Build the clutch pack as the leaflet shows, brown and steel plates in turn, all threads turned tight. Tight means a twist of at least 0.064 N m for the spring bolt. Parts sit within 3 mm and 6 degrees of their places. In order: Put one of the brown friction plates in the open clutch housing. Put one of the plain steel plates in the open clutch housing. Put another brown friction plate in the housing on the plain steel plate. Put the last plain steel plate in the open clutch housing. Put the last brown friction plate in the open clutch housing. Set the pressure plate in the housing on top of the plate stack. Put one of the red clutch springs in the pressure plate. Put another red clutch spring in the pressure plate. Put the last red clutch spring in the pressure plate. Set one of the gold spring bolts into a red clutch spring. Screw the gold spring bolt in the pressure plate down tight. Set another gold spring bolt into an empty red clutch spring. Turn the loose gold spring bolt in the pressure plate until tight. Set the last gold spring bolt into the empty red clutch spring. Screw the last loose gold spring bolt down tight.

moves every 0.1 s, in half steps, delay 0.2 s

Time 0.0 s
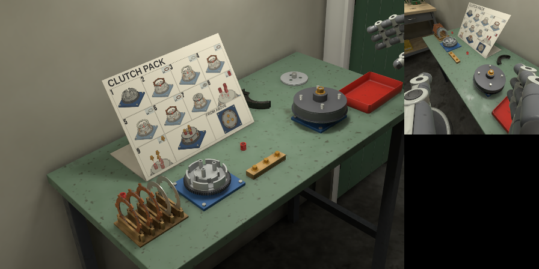C533 R616659585412547495496502600152t500408676i530590678m500590678r470590678e654550529

hold
Ri500503499r500503499
Ri500513494r500513494
Ri500520490r500520490
Ri500527483r500527483
Ri500521485r500521485
Ri500513490r500513490
Ri500507494r500507494
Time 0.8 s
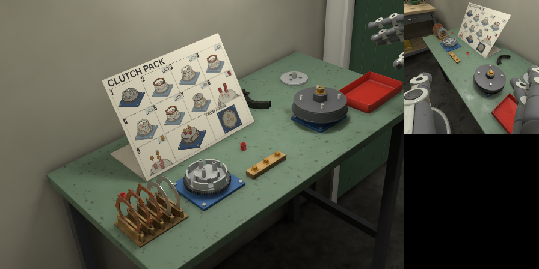C533 R616659585412547495496502600152t500407676i530618663m500590678r470618663e654550529

hold
hold
B505500500
B518500500
B533500500
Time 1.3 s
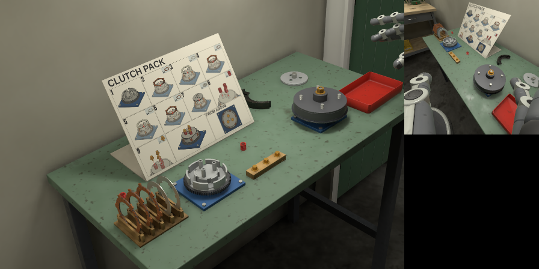C533 R616658585412547495496502600152t500407676i530625657m500590678r470625657e654550530

B545500500
B549500500
B545500500
B534500500
B518500500
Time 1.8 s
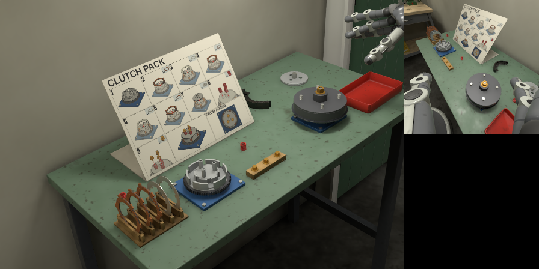C533 R595659596412547495496503600152t500407676i530625657m500590678r470625657e634550540

hold
hold
hold
hold
hold
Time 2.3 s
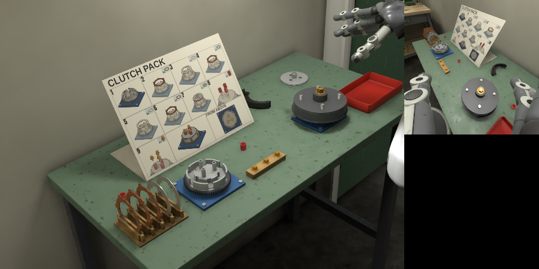C533 R592659597412547495496502600152t500407676i530625657m500590678r470625657e630550542

hold
hold
hold
hold
R499500498
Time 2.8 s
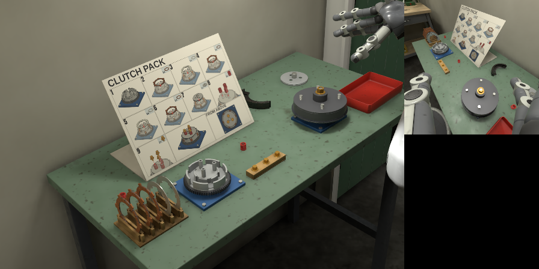C533 R592659598412547495496502600152t500407676i530625657m500590678r470625657e630550542

R495500497498500499500
R491500496495498497500
R488500493495496495500
R483502492493496496500
R478502489492496494500
R476502488490494493500
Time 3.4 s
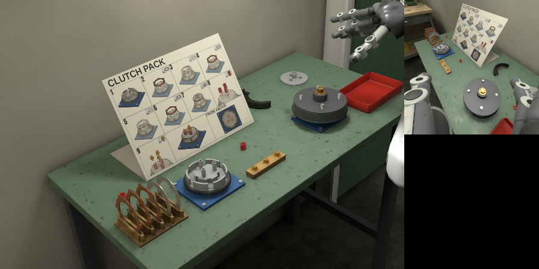C533 R589659596414549491494507600152t500407676i530625657m500590678r470625657e628549542

R473500485489494491500
R470502483487494489500
R467502480486494487500
R465502479486492485500
R463502477485492483500e478492487
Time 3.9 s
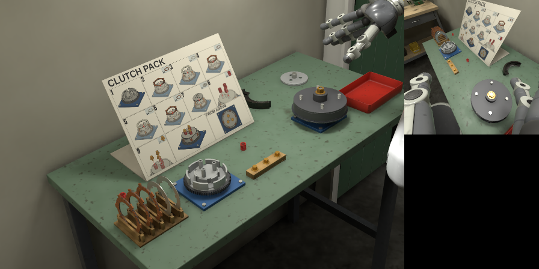C533 R583660592418555482490518598152t500407676i530625657m500590678r470625657e622548540

R462502475486492481500e477490486
R461502473486494479500e472490483
R459502472485494477500e470490481
R459502472487494477500
R459500472489494474500
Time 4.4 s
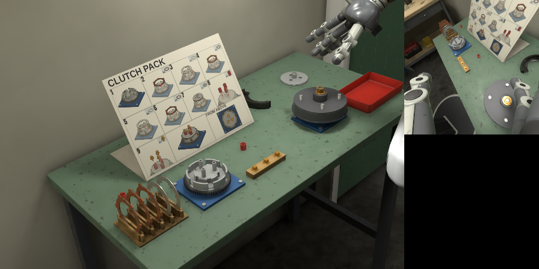C533 R572661585431565468489534594152t500407676i530625657m500590678r470625657e615546537

R459498472491496474500
R457498472494498472500
R457498472496498470500
R457496472498498469500
R457494472498500471500
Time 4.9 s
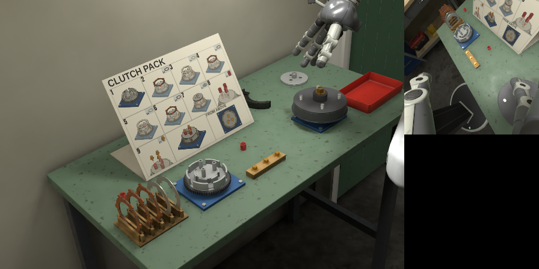C533 R561661577450577460496544590152t500407676i530625657m500590678r470625657e606543530

R457494472503502472500e481490470
R455492473505504472500e485488467
R453488474507506473500
R449486475511506474500
R449486475513506478500
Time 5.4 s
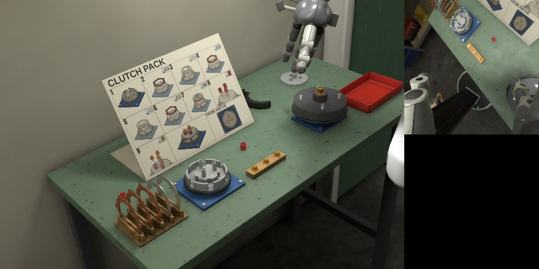C533 R550659569472588462510542590152t500407676i530625657m500590678r470625657e600540521

R449484473515506479500
R449482473516508483500
R446478471517510487500
R444476472520510488500
R442474470520510490500
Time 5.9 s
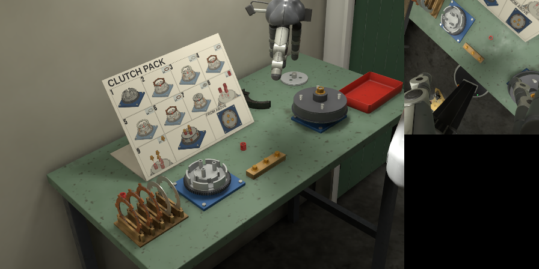C533 R534654562489597477525525594152t500407676i530625657m500590678r470625657e596538511

R441472469519510495500
R443472466518512499500
R442470464519512501500
R444466462519510503500
R443466460518510505500
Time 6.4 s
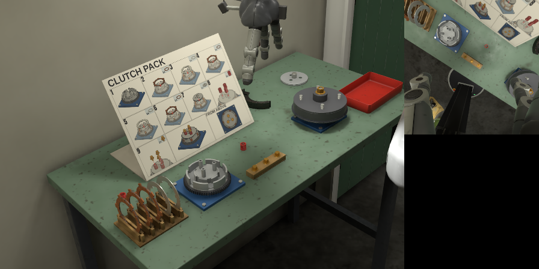C533 R519647553492600497536506593152t500407676i530625657m500590678r470625657e596536502

R445466459515510508500
R447466459513510511500
R448466456514508513500
R452464453512508513500
R456466454510508514500
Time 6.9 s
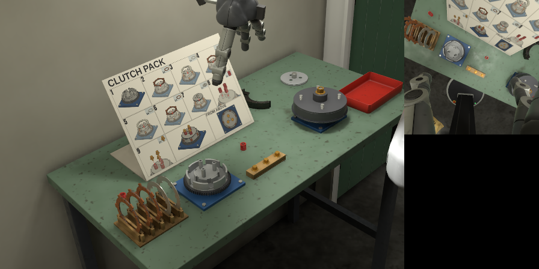C533 R505638543486598511544496590152t500407676i530625657m500590678r470625657e598534495

R459468455508508512500
R461468457506506513500
R463468456506506513500
R467470457506504513500
R472474460504504513500
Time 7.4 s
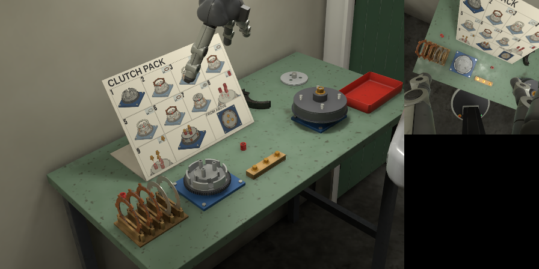C533 R493629531475595521551494586152t500407676i530625657m500590678r470625657e601534491

R476476465501504512500
R481478470501502510500
R482482474501502510500
R485486475500502508500
R488488480502502506500
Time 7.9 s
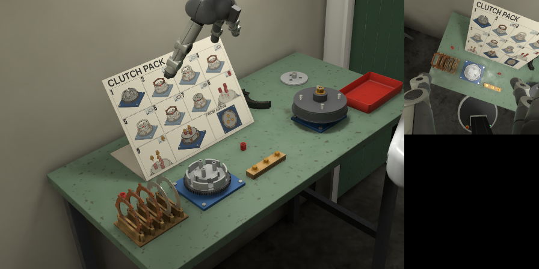C533 R486622521466591524554498584152t500407676i530625657m500590678r470625657e603533489

R492490486501502504500
R495494491
R499496496
hold
hold
